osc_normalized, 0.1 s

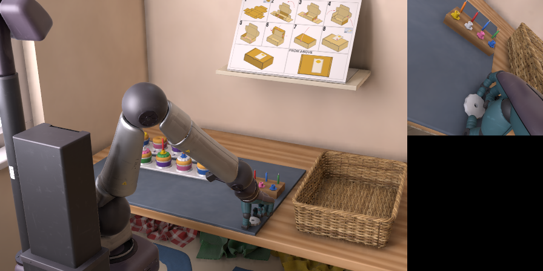R 382 -260 5, 0 0 -100, 100 -7 0, 22, tips 17 21 106, 17 73 107, 6 44 69, -10 40 61, -21 40 55. Camera -892 -821 830, 81 46 -37, 49 -87 -2

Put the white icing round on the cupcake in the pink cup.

[0.000, -0.002, 0.013, 0.000, 0.000, 0.000, 0.84, 0.000, 0.000, 0.000, 0.000, 0.000, 0.000, 0.000, 0.000, -0.006, 0.000, 0.003, -0.006, 0.000, 0.000, 0.000]
